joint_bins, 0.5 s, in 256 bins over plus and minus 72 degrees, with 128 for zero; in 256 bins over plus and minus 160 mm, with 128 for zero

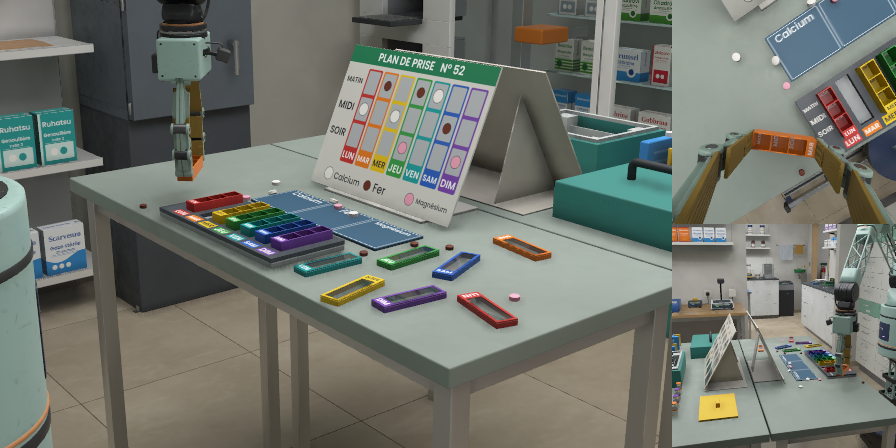R joints -40 54 90 1 35 81, 688 566 87, 1 2 -100, -66 -75 -2, 105. Torso joints 262. Base. Camera -242 -1112 546, 58 76 -30, 79 -61 -1

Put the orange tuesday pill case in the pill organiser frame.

138 120 151 128 113 174 140 128 128 128 128
